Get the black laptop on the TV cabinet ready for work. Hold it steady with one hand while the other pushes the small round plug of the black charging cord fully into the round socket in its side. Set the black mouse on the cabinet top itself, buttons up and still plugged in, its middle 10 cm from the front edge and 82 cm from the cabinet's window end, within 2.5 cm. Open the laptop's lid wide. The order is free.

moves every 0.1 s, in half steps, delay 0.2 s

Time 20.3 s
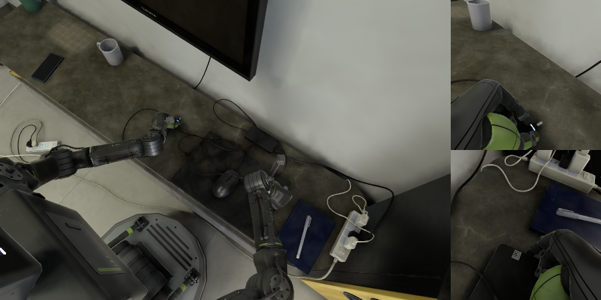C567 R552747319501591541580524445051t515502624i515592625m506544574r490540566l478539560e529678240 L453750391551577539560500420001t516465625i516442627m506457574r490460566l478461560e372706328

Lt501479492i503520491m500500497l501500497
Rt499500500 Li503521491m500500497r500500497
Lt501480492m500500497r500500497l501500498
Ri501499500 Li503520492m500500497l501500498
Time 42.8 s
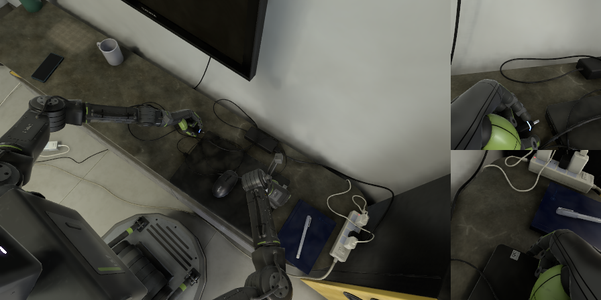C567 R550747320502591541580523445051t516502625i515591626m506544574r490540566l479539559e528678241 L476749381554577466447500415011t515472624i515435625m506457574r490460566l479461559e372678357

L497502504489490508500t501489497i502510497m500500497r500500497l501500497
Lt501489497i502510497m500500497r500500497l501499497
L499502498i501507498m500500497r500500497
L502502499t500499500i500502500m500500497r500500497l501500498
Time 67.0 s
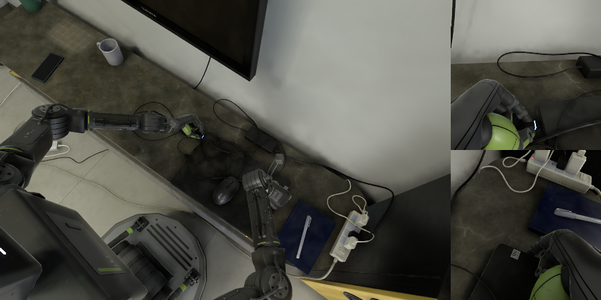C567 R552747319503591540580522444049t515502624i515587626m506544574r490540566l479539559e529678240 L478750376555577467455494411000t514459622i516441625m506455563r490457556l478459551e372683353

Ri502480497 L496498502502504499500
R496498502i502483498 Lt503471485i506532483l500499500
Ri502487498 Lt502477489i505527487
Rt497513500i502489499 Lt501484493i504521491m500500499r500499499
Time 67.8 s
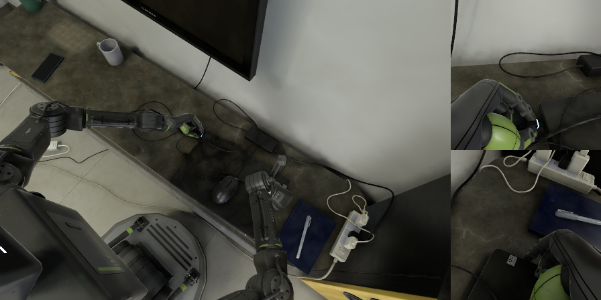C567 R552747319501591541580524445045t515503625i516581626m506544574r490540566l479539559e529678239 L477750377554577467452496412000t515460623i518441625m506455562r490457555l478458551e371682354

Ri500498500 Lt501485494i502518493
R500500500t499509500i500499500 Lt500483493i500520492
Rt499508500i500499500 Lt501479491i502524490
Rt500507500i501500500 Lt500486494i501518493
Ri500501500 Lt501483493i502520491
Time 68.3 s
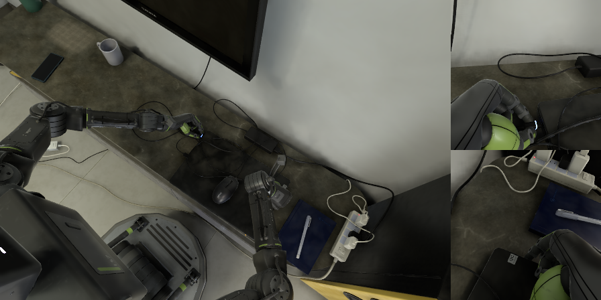C567 R552747319501591541580524445044t515505624i515584626m506544574r490540566l479539559e529678239 L477750377555577467452496412000t514460623i518441626m506455563r490456555l478458551e371682354

Rt500506500i500502500
Rt500505500i500503499 Lt501486495i503517494
Rt501504500i500503499 Lt500483493i501519492
Rt501503501i500504500 Lt500479491i501522490
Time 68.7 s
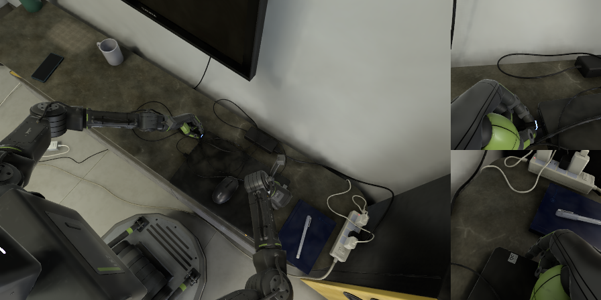C567 R552747319501591541580523445045t516506624i515587626m506544574r490540566l479539559e529678239 L477750377555577467452496412000t515460623i518441625m506455563r490456555l478458551e372682354

Rt501502500 Lt500483493i502519492
Rt501502500 L500498500t500485494i500517493
Rt502501500 Lt499482492i497519492
Rt502500501 Li503520492
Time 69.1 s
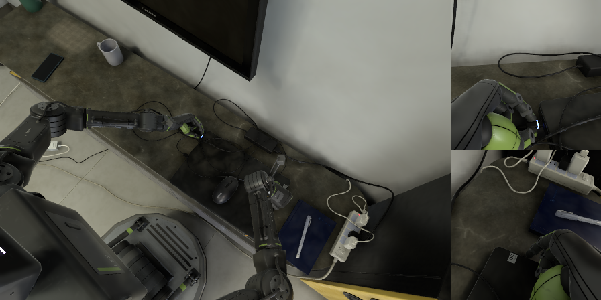C567 R552747319502591541580523445047t516505624i515591626m506544574r490540566l479539559e529678239 L477750377555577467452496412000t514460623i516441625m506455563r490456555l478458551e372682354

Lt501485494i502516494
Rt501500500 Lt501482493i502519492
Lt500486494i502516494
Rt499500500
Rt499499500 Lt501482492i502519492
Lt501484493i503517493
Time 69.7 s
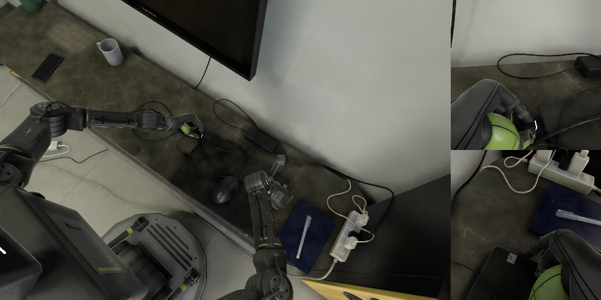C567 R552747319502591541580523445049t519503625i515591626m506544574r490540566l479539559e529678240 L477750377555577467452496412000t513461623i516441625m506455563r490456555l478458551e372682354

Lt501485494i503516494
Rt498499500 Lt500484494i501518493
Lt500485494i502516494
hold
Lt501483493i503518493
Rt498500500 Lt500485494i502516494
Lt501483493i503518493
Rt497500500 Lt501485494i503516494
hold
Rt497500499 Lt500483493i502518493
Lt500485494i502516494
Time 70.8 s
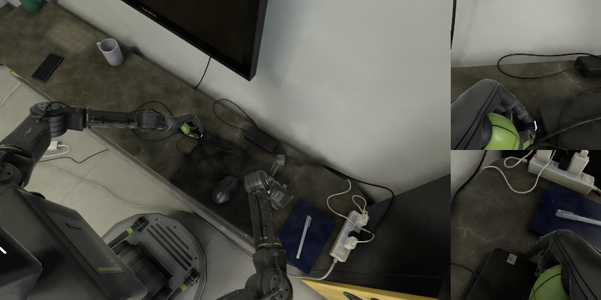C567 R552747319502591541580523445051t517501625i515591626m506544574r490540566l479539559e529678240 L477750377555577467452496412000t513460623i516441625m506455563r490456555l478458551e372682354

Rt498501499
Lt501481492i504520492
Lt501478490i504523490
Lt501480491i503521491
Rt499501501 Lt500478490i501523490
Lt501475488i502526487
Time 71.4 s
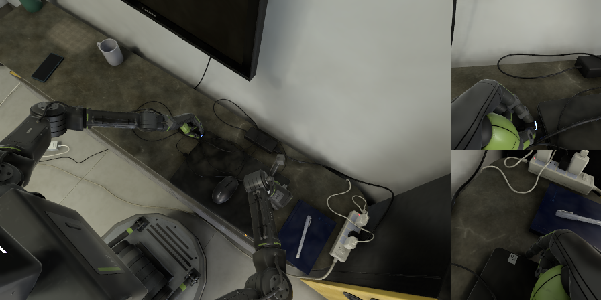C567 R552747319502591541580523445051t516502624i515591626m506544574r490540566l479539559e529678240 L477750377555577467452496412000t513460623i518441625m506455563r490456555l478458551e372682354

Rt499502501 Lt503472486i504530485
Lt503469483i503533482
Lt504467482i505534481
hold
hold
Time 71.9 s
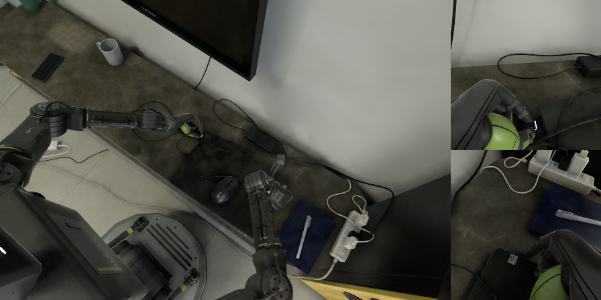C567 R552747319502591541580523445051t516501624i515591626m506544574r490540566l479539559e529678240 L477750377555577467452496412000t513460623i516441625m506455563r490456555l478458551e372682354

hold
Rt500503500
hold
hold
hold
hold
hold
hold
hold
Rt500503500
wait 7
Rt501504501
hold
Lt504467481
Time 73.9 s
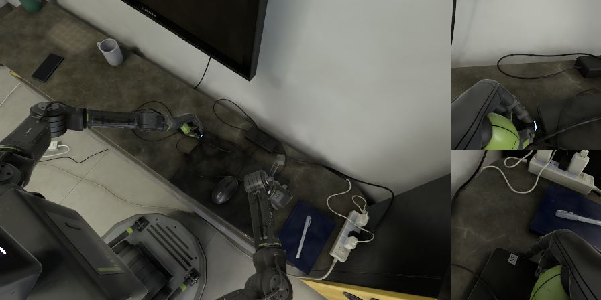C567 R552747319502591541580523445050t516502625i515591626m506544574r490540566l479539559e529678240 L477750377555577467452496412000t513459623i516441625m506455563r490456555l478458551e372682354

R501498497t500505498i500495494 Lt502479490i504522490
R503492496t500509491i500490485 Lt500496499i500504499
R504484498t499512483i501489483e507488501 Lt500502500i500498500
R504474498t499509484i501491487 Lt500504500i500496500
R504464495t499507490i500497495 Lt500510500i500493500m500500502r500501501l500501501
R507452492t500503496i500497499 Lt501514501i500490500r500503503l501503503
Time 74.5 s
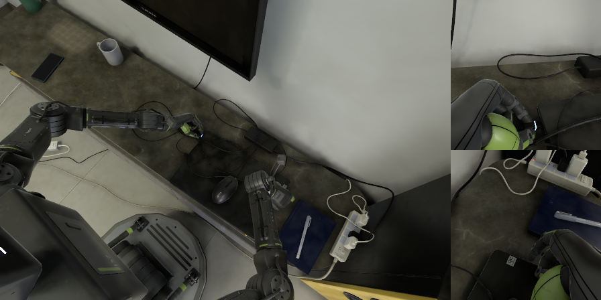C567 R552745319502591540580522445033t517514613i516579610m506544574r490540566l479539559e530676239 L477750377554577467452496412000t513461623i516439625m506455563r490456555l478458551e372682354

R504446486499496498500t499500500i500499500 L499494498t501516501i499489500m500501507r500501505l501503506
R501446477499490494500t500502499i501495499m500500499r500500499l500500499 L496486502t502513501i499490500m500502508r500503505l500501504
R496452471497484490500i500499500m500499500r499500500l501500500 L493470508t501503501i499495500m500501508r500501507l500500502
R492468468495482487500t501501499m500499500r499500500 L487450514t501498501i500503501m500500505r500501505l500500502e484460522
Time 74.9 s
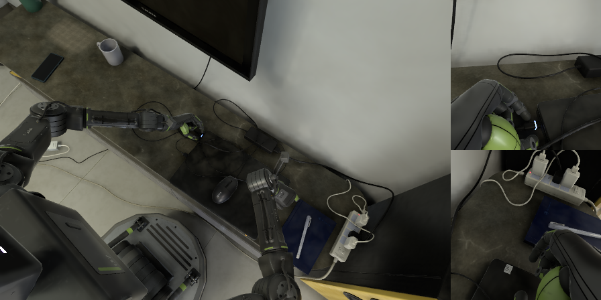C567 R553735316503592540582521447027t516517607i516575608m506544574r490540566l479539559e534672234 L477749377554577467452496412018t514476624i515429625m506456567r490459559l479461555e371681354

R488486468494480485500t501501500m500500501r500500501l500500501e513486468 L486436512503506501500i500505500
R486496469494480485500 L491428500511516503500t500497500i500505500r500500502
R486500469494480485500 L499436485517524502500l500500502
R486500469494480485500 L509460470520528503500
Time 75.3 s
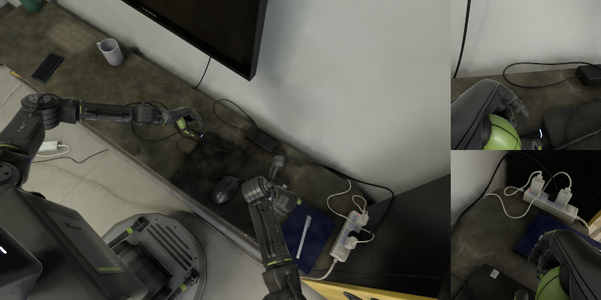C567 R552730309507592538590510458025t517519606i516574608m506543574r490540566l479539560e537669227 L474739379553578467449498414017t515476625i515430626m506456574r490460565l478461557e367671359

R484500470496480484500 L518482461522530502500i500501500
R486500469496480484500 L522492457522530502500l501500501
R486500469494480485500 L523494454522530504500
R486498469494480485500 L521492455522530504500
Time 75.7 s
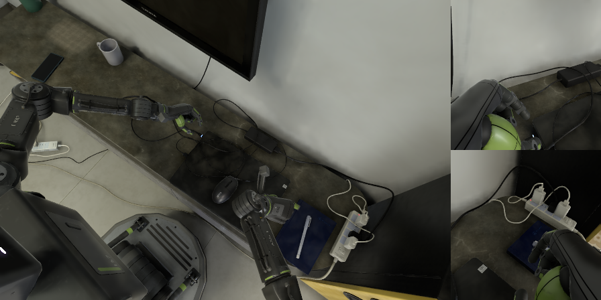C567 R549730303513593536596498472024t517520606i516574608m506543575r490540566l478539560e538669220 L476732373544584469433509427016t515475624i515431625m506456574r490460566l478461559e368667361

R486500469494480485500 L521492455522532502500
R486500469494480485500e503490476 L521492455522532502500
R484500470494480485500 L521494455522530504500
R486498469494480485500 L520494456522530504500
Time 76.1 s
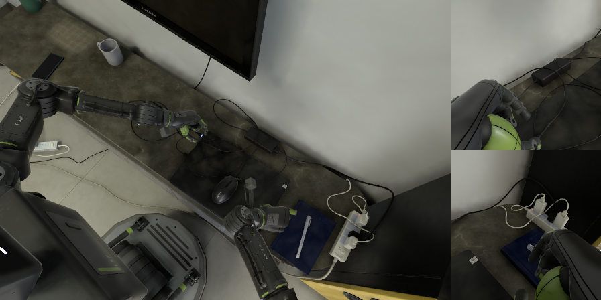C567 R546730296518592534598486487024t517520606i516574608m506543575r490540566l478539560e538668214 L481731364535590475417517446016t515475624i515431625m506456574r490460566l479461559e374665363

R486500469494480485500 L520494456522530502500
R486500469495480482500 L520494456522530502500
R486500469495480482500 L520494453522530504500
R484498470494480485500 L521494455522530504500
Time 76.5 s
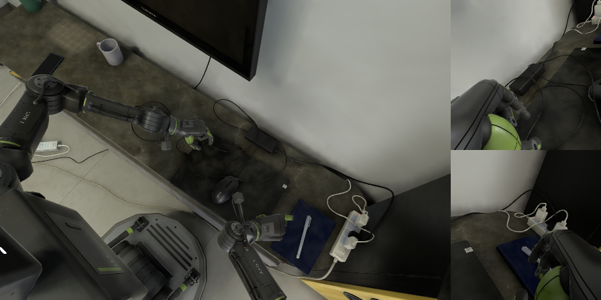C567 R544730290524591533596474503024t517520606i516574608m506543575r490540566l478539560e538667208 L485730355528595483407522470016t515475624i515431625m506456574r490460566l479461559e380663364

R486500469494480485500 L520494456522530502500e544476506
R486500469494480485500 L519494454520530503500e546474505
R484500470494480485500 L519492454520530503500
R486498469496480484500e498488474 L519494454522530504500
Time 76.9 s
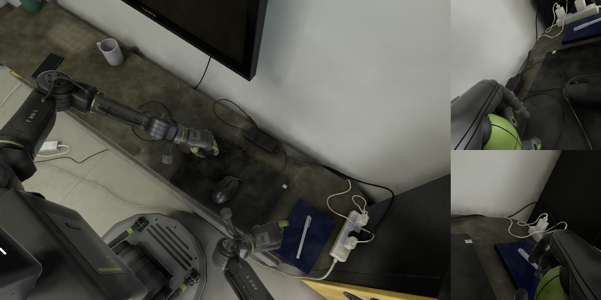C567 R541731283530589533591462519024t517520606i516574608m506543575r490540566l478539560e538666201 L490730345522597494403522495016t515475624i515431625m506456574r490460566l479461559e389658366

R484498470496480484500 L518494457522530504500
R486498469494480485500 L518494457522530502500
R486500469494480485500 L519494454522530502500
R484500470494482485500 L519496454522530504500
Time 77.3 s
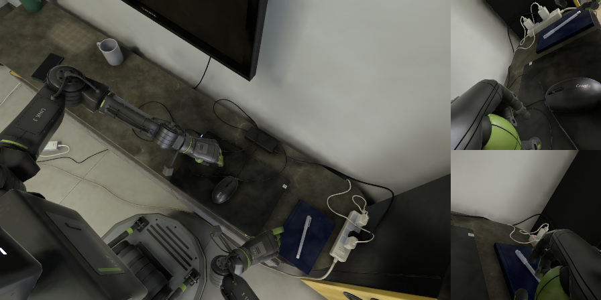C567 R538731277535587535582453533024t517520606i516574608m506543575r490540566l478539560e537663195 L494729336519598505404517520016t515475624i515431625m506456574r490460566l479461559e400654365

R485500472495482487500 L518496457522530504500
R489500474496484488500 L516496458520530503500
R491498478496486488500 L515494460520528503500
R491498482497488490500 L514494466517524502500
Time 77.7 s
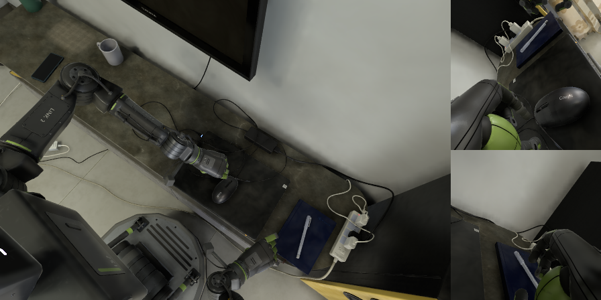C567 R536731270540584536571446546024t517520606i516574608m506543575r490540566l478539560e536661189 L499728327519597517411509544016t515475624i515431625m506456574r490460566l479461559e412648362

R491498487498490492500 L510496472513520502500
R493500490497494495500 L507498478510514502500
R495498491498496496500 L505498484507510501500
L501498493
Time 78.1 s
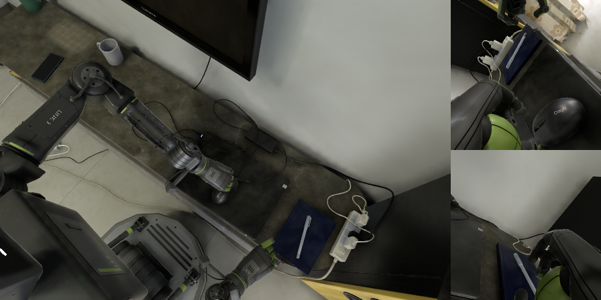C567 R534731267542582538563443553024t517520606i516574608m506543575r490540566l478539560e535660186 L502728320520595525419501559016t515475624i515431625m506456574r490460566l479461559e420643359

R497498499
hold
hold
hold
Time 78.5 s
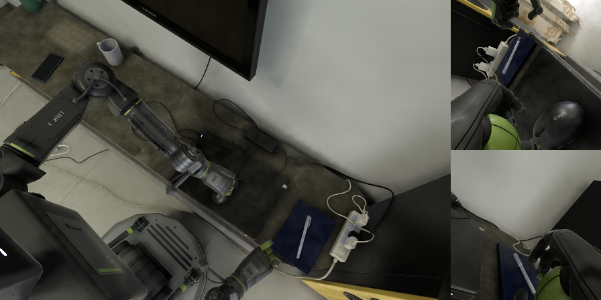C567 R534731266543582538562443554024t517520606i516574608m506543575r490540566l478539560e535660186 L503728319520594527421499562016t515475624i515431625m506456574r490460566l479461559e421643359

hold
R498498501
hold
R498498501
hold
R498498501
hold
Lt500503501i500496501m500500503
Lt500513502i500486502m499498517r500501509l500500502
Lt500526501i502477501m498479540r498493535l501502520
Lt500532498i505470498m496456547r495462553l498483544
Lt500526497i503480498m498446534r495438545l493448544
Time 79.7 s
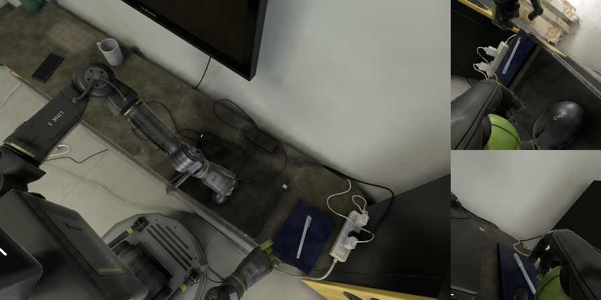C567 R534731266543582538562443554024t517520606i516574608m506543575r490540566l478539560e535660186 L503728319520594527421500562027t515482626i515423627m506457584r490461571l479461561e421643359

Li504486497m500456512l491440525
Lm501475501r502470503l495452501
Lr502486498l499479494
Lr502492498
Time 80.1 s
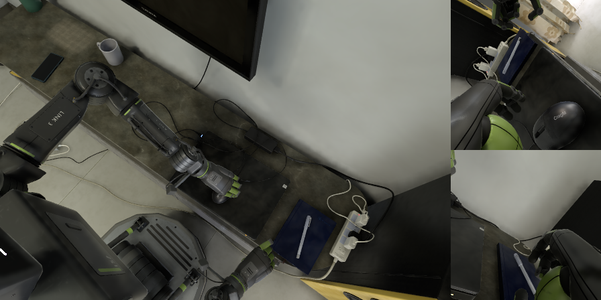C567 R534731266543582538562443554024t517520606i516574608m506543575r490540566l478539560e535660186 L503728319520594527421499562096t515511623i520397625m504400626r485403623l472411608e421643359

Li500499500l500496498
hold
Lr500499500
hold
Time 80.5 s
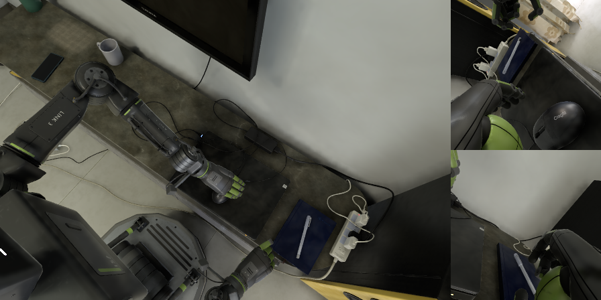C567 R534731266543582538562443554024t517520606i516574608m506543575r490540566l478539560e535660186 L503728319520594527421500562096t515512623i521394624m504394625r488394621l472396603e421643359

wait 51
L497504499t500492502i500509502m500505500r500505500l500503502
L497512499500502500500
L498522501t500493501i500507501r500505500l501503502
L497530499500504500500t500497500m500505500r500505500l501503502
L497538499500504500500t500499500m500501500e504522495
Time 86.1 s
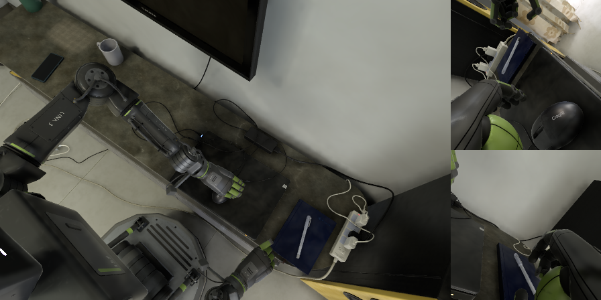C567 R534731266543582538562443554024t517520606i516574608m506543575r490540566l478539560e535660186 L502730319521594527422499562090t515506625i521402626m504398625r488398622l472399604e422645358

Re502498504 L499540498499504498500t500492501i500503500m500502500l500502501e508526494
L499536498500504500500t500497500i500501500e505526493
L499528498502504499500t500493501i500503501m500502500e503522494
L497522499t500504499i500498500
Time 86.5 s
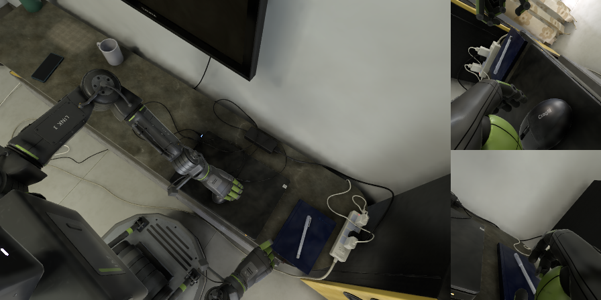C567 R534731266543582538562443554024t517520606i516574608m506543575r490540566l478539560e535660186 L502738319521594526424500565083t515501625i521404626m504401625r488402622l472402605e423650357

L498512501
hold
L500500500
hold
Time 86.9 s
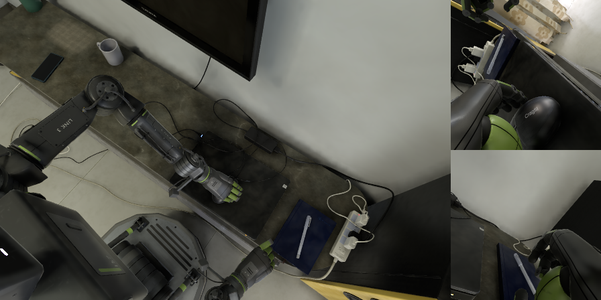C567 R534731266543582538562443554024t517520606i516574608m506543575r490540566l478539560e535660186 L502743319522594526424499565084t515502624i521403626m504402625r488402622l472402606e423653356

Lt500501500
Lt500494500i500504500m500505500r500505500l500503501
Lt500494500
Lm500505500r500505500l500502501
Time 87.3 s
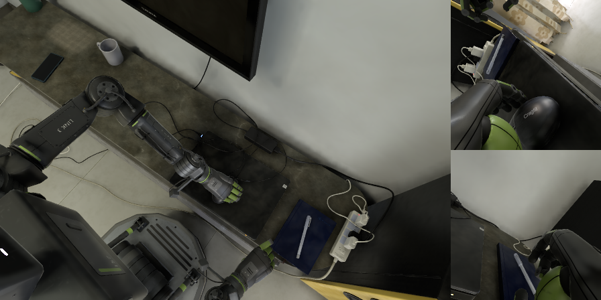C567 R534731266543582538562443554024t517520606i516574608m506543575r490540566l478539560e535660186 L503743319522594526424499566084t515503624i521404626m504403625r488403622l472403606e423653356

Lt500495500i500503500m500505500r500505500l500507503
L497498499t500495500i500503500m500505500r500505500l500512503
Lt500495500i500503500m500505500r500505500l500503501
Lt500495500i500503500m500505500r500505500l500505500
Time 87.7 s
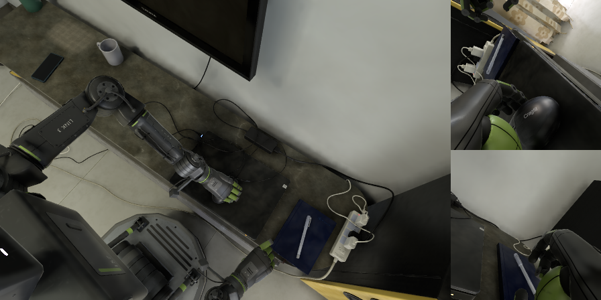C567 R534731266543582538562443554024t517520606i516574608m506543575r490540566l478539560e535660186 L503743319522594526424499565070t515495624i521409626m504410625r488410621l472411609e423653356

Lt500495500i500503500m500505500r500505500l500504500
Lt500495500i500503500m500505500r500505500
Lt500495500i500504500m500505500r500505500l500505500
Lt500501500m500500499r500505500l500504500
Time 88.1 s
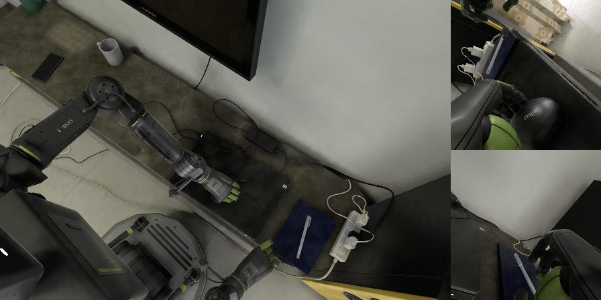C567 R534731266543582538562443554024t517520606i516574608m506543575r490540566l478539560e535660186 L502743319522594526424499565061t515490624i521412626m504415626r488416621l472417609e423653356

Li500504500r500505500l500504500
Lt500497500i501500500m500501500r500501500l500498500
Lt501488500i500503500m500504500
Lt501481499i500506500m500505500
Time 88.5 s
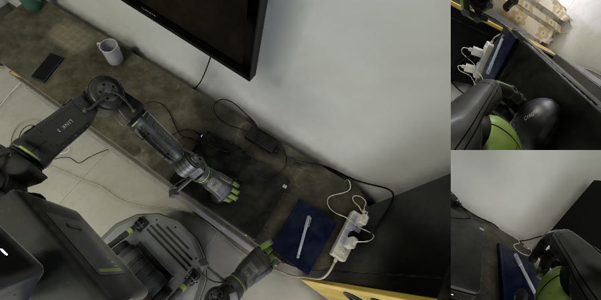C567 R534731266543582538562443554024t517520606i516574608m506543575r490540566l478539560e535660186 L502743319522594526424499565061t515491624i521415626m504415625r488421622l472421610e423653356

Lt501481498i500508500m500506499
Li500509500m500507499r500501500
Lm500508499l500501500
hold
Li499510499
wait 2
L498490501
L498478501
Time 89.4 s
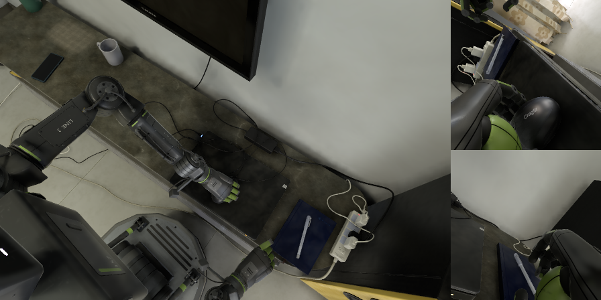C567 R534731266543582538562443554024t517520606i516574608m506543575r490540566l478539560e535660186 L502743319522594526424499566057t515488625i520415625m504415625r488420622l472419609e423653356

L496460505
L487448509
L462450522
L436460538500496500500
